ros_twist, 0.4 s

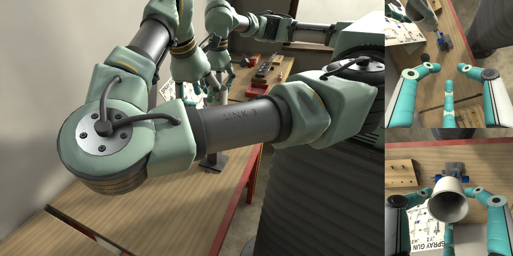R 440 59 309, 0 0 -100, 27 96 0, 66, tips 0 -41 146, 35 21 146, -35 20 146. L 361 236 384, 10 -38 -92, -93 -36 5, 35, tips 0 26 147, 22 -13 147, -22 -12 147. Base. Camera 4 616 644, 59 -57 -57, -72 -69 -6

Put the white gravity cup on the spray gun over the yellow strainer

right_twist: {linear: {x: -0.001, y: 0.000, z: -0.026}, angular: {x: 0.00, y: 0.00, z: 0.00}}
right_gripper: {position: 0.051}
right_thumb: {thumb_x: 0.000, thumb_y: 0.000, thumb_z: 0.000}
right_index: {index_x: 0.000, index_y: 0.000, index_z: 0.000}
right_middle: {middle_x: 0.000, middle_y: 0.000, middle_z: 0.000}
left_twist: {linear: {x: 0.000, y: 0.000, z: 0.000}, angular: {x: 0.00, y: 0.00, z: 0.00}}
left_gripper: {position: 0.035}
left_thumb: {thumb_x: 0.000, thumb_y: 0.000, thumb_z: 0.000}
left_index: {index_x: 0.000, index_y: 0.000, index_z: 0.000}
left_middle: {middle_x: 0.000, middle_y: 0.000, middle_z: 0.000}
cmd_vel: {linear: {x: 0.000, y: 0.000}, angular: {z: 0.000}}
